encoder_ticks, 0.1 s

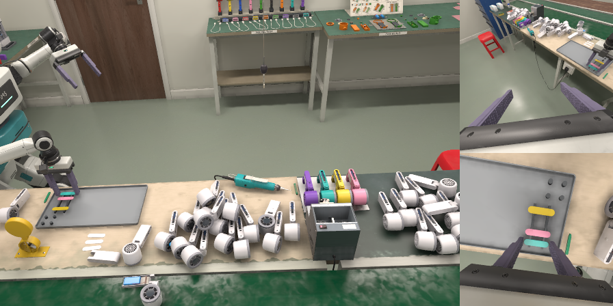R joints 92 62 -91 95 -89 90 -57, 476 -360 774, 0 0 -100, -100 0 0, 70. L joints 108 50 -70 117 89 -78 39, 492 111 1045, 60 -38 -71, -54 -84 0, 128. Torso joints 203. Base. Camera 1199 -1423 1752, -4 79 -61, 100 0 -6
3091,2757,1009,3130,1032,3071,1400,70,3276,2620,1252,3380,3057,1157,2491,128,203,0,0,2048

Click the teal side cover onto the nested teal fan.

3091,2757,1009,3130,1032,3071,1400,61,3276,2620,1252,3380,3057,1157,2491,128,203,0,0,2048
